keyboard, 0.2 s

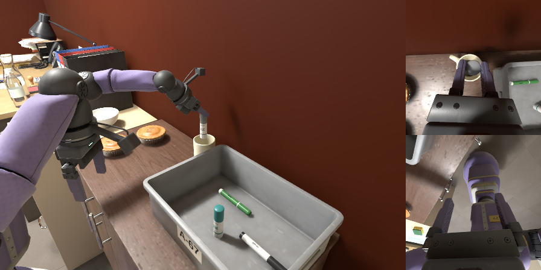R -213 299 355, 0 100 0, -10 0 -99, 68. L -3 339 748, 61 71 35, 51 0 -86, 23. Camera 542, 0 50 87, 100 1 0

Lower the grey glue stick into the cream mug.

L> d9 f29 w5 x6
